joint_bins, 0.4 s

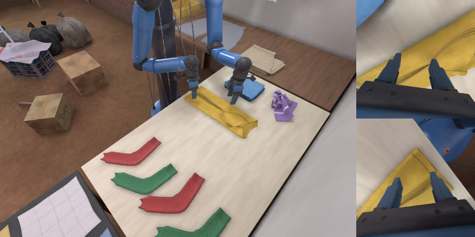R joints -24 -24 134 5 -107 -32, 264 -112 811, 1 10 -99, -84 53 5, 59. L joints -27 14 97 4 -110 -102, 463 4 822, -1 -6 -100, 76 -65 3, 59. Torso joints 643. Base. Camera 790 -717 1566, -46 42 -78, 69 72 -2

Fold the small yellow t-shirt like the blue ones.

140 124 128 134 133 67 141 122 94 171 138 125 196 142 128 128 128 128
